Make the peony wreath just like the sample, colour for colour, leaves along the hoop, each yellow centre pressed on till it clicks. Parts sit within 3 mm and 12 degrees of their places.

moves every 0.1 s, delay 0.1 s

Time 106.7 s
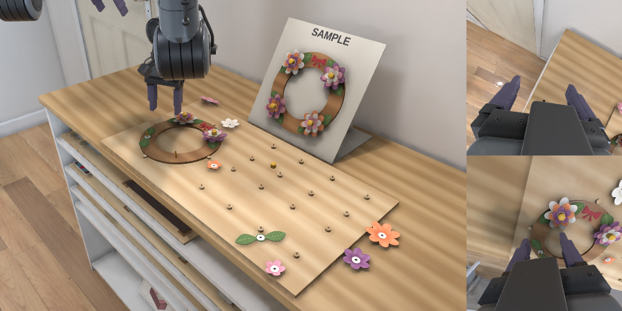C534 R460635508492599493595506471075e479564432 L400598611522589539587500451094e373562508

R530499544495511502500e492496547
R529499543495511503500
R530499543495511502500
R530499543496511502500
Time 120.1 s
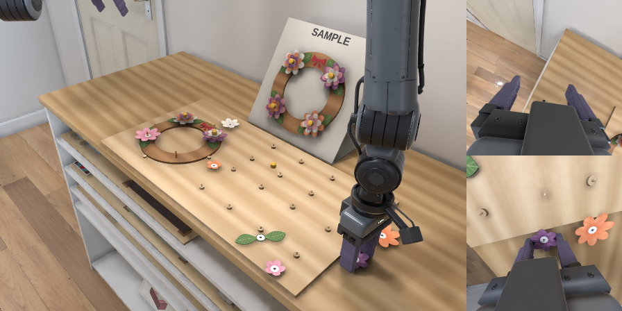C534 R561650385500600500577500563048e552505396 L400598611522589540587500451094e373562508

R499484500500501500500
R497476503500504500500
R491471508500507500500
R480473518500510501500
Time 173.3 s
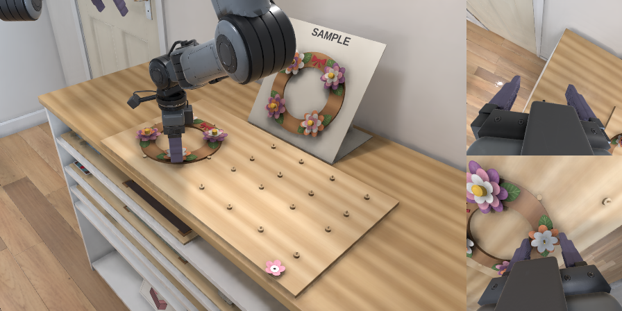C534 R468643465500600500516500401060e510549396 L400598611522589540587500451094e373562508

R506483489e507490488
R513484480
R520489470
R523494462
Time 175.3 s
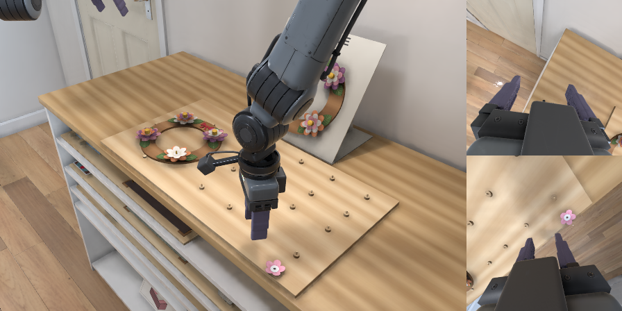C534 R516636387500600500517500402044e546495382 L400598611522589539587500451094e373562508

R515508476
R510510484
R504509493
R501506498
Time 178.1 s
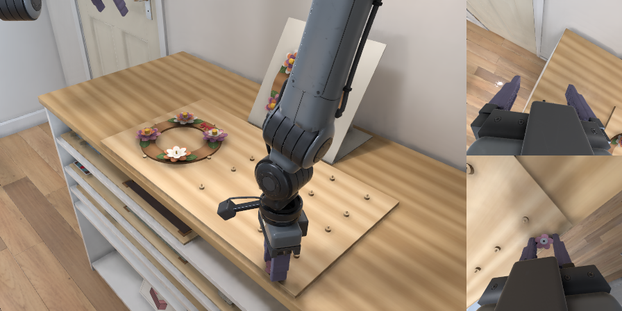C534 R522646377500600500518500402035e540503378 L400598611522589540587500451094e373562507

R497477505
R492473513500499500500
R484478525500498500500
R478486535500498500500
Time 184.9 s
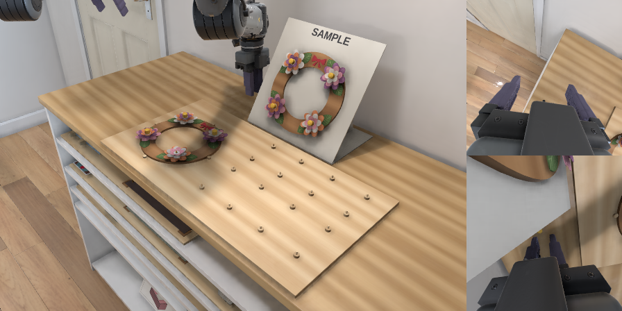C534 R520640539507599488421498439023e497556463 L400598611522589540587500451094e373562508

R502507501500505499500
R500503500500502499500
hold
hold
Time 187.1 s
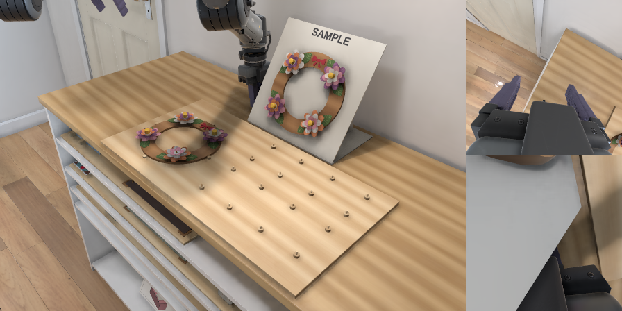C534 R521649538508599488417500444013e498554465 L400598611522589540587500451094e373562508

R497476496500497501500e500506483
R492472490500493501500
R485474479500490500500
R476481468500487501500
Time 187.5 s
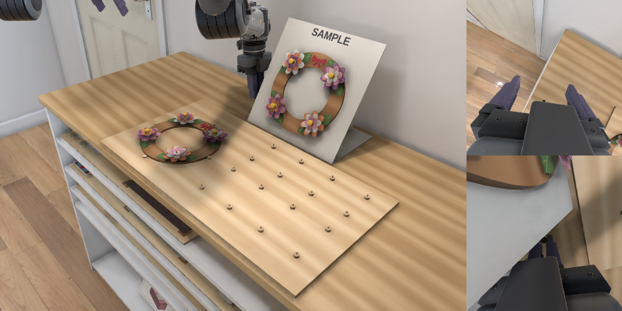C534 R519638535508599490421500438013e496559454 L400598611522589539587500451094e373562508

R472490461500486501500
R471497459500486500500
R469500459499486500500
R469501459499486501500
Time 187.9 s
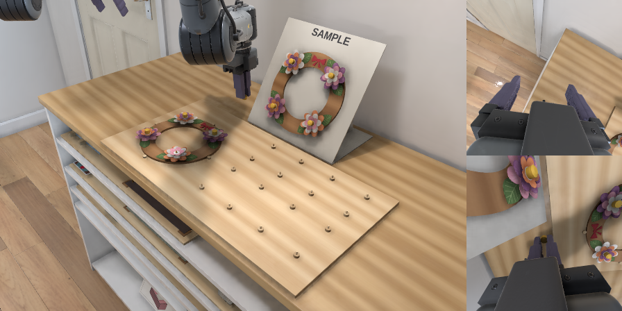C534 R507633518510599492436501423013e490563433 L400598611522589539587500451094e373562508

R470501460500486501500
R470501459500487501500
R470500459500487500500
R470500460500486500500
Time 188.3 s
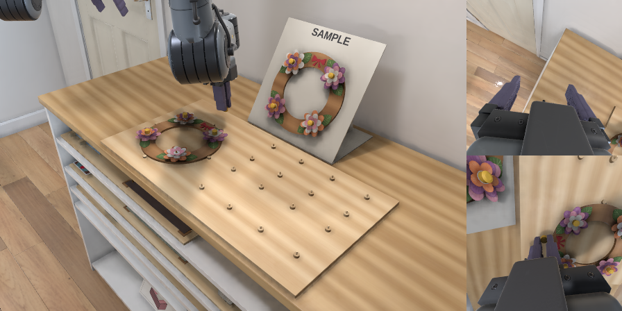C534 R493633500511599494453500412013e490561414 L400598611522589539587500451094e373562508

R470501460500486500500
R470501460500487500500
R470500460500487500500
R471501461499486500500e535486491
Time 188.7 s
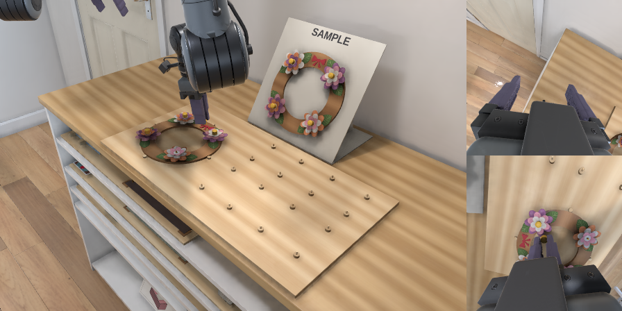C534 R479634482512599497473501404013e502555401 L400598611522589539587500451094e373562508

R473503465499486500500e536487501
R477505470500487500500
R482508477500488501500
R490510485499489500500
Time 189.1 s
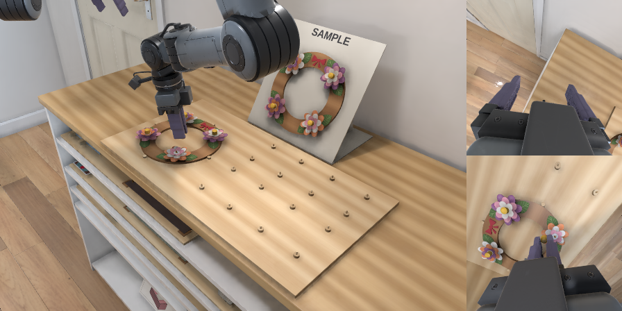C534 R468635467513599500494501400013e518549405 L400598611522589539587500451094e373562508

R495510493499491500500
R499508498500494500500
R501504500500497500500
R500502501
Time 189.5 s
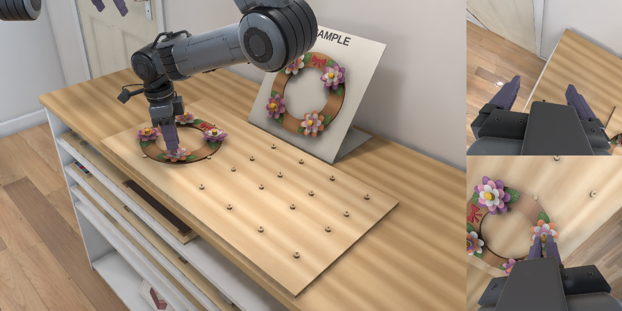C534 R466639465514599501506500400013e520549409 L400598611522589540587500451094e373562507

hold
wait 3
R500500500500500500490
R501501500
R501503500
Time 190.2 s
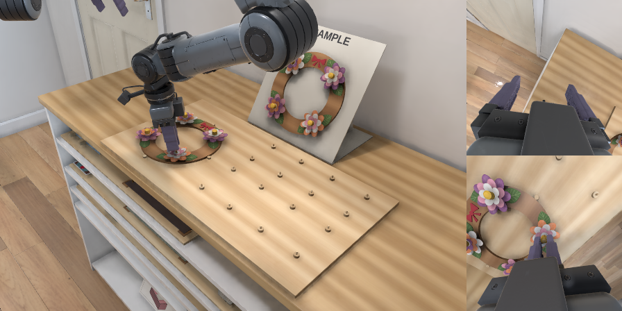C534 R466639465513599501506500400013e520549409 L400598611522589540587500451094e373562508

R501504500
R500505500
R500506500
R500505500
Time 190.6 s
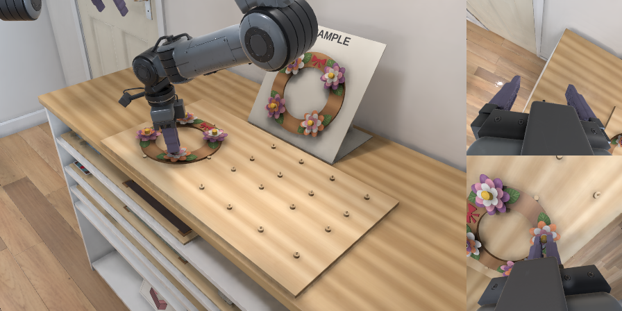C534 R466641465513599500506500400012e520550410 L400598611522589540587500451094e373562508

R500504500
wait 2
R500502500
R500500500500500500514
R500500500500499500508
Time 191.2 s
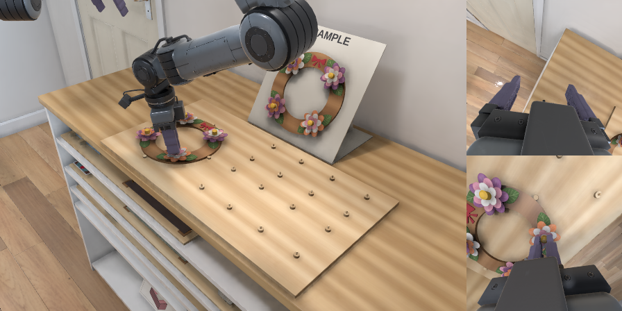C534 R466641465514599501506500400012e520550410 L400598611522589539587500451094e373562507

hold
hold
hold
R500499500
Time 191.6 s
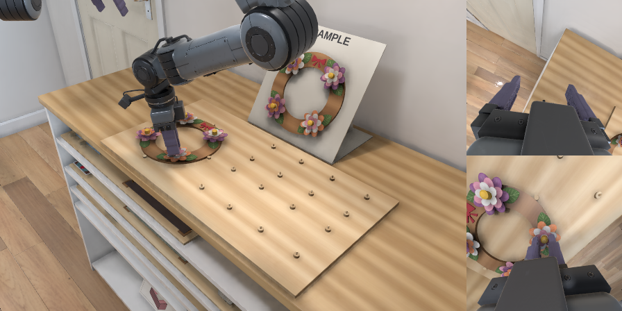C534 R466641465514599501507500400020e520550410 L400598611522589540587500451094e373562508

hold
R500500500
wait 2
R500493501
R500485502500500500540
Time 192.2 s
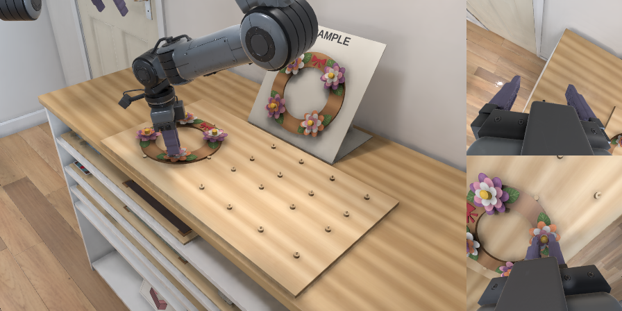C534 R466641465514599501507500400020e520549409 L400598611522589540587500451094e373562508

R501480503499497501540
R500477505499492502540
R500477508499488502540
R501478511498485502540
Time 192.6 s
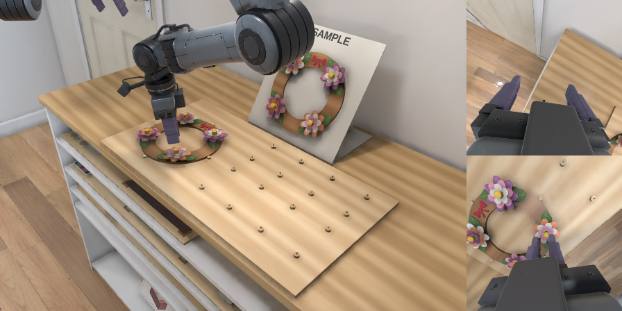C534 R466632467511599501515499401030e516549402 L400598611522589539587500451094e373562508

R501478513498484503540
R501479514499485503540
R503481516499485503528
R504482517499484503500
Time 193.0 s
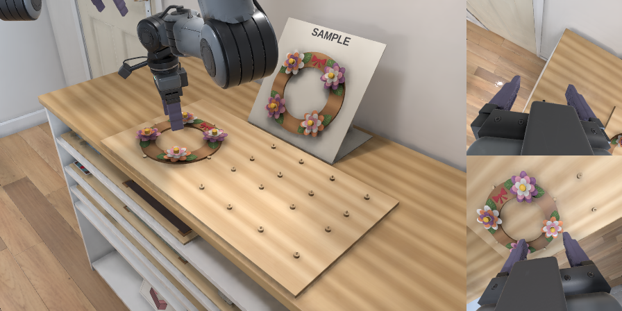C534 R467622472507600501538498408088e496552393 L400598611522589539587500451094e373562508

R503483517499484502500
R503483519499485502500
R503484520499487502500e447507515
R503485519499489502500
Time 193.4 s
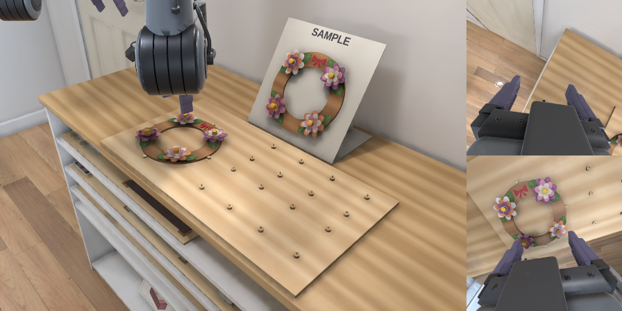C534 R469614480502600500559499419094e472555395 L400598611522589540587500451094e373562508

R504487519500492501500
R503489517500495500500
R503492511500497500500
R501496506
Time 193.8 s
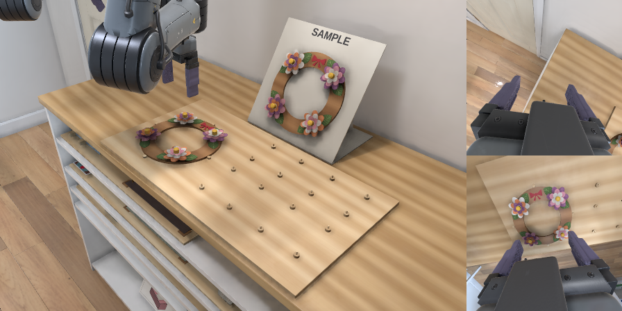C534 R470609488500600500568500426094e461557403 L400598611522589540587500451094e373562508

R501499503
hold
hold
hold
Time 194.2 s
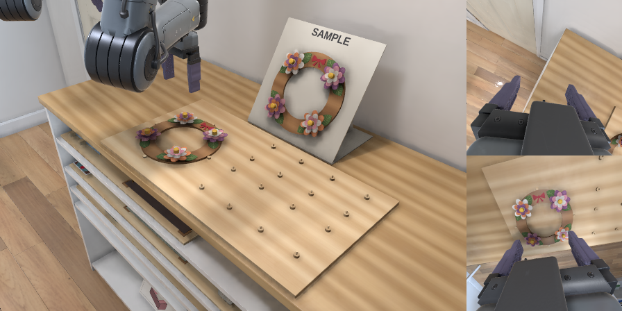C534 R470608489500600500568500427094e461557404 L400598611522589540587500451094e373562508

hold
hold
hold
hold
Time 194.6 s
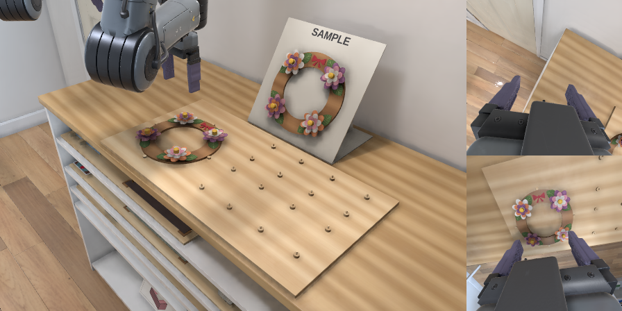C534 R470608489500600500568500427094e461557404 L400598611522589540587500451094e373562508

hold
hold
hold
hold
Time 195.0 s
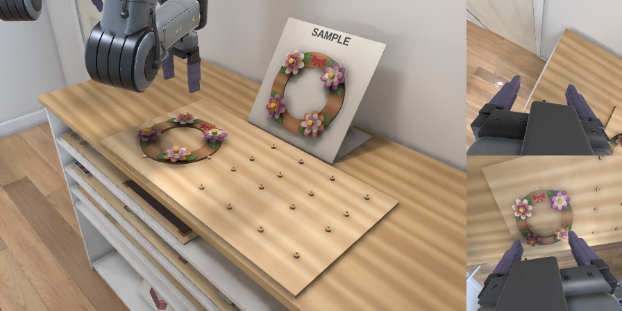C534 R470608489500600500568500427094e461557404 L400598611522589540587500451094e373562508

done
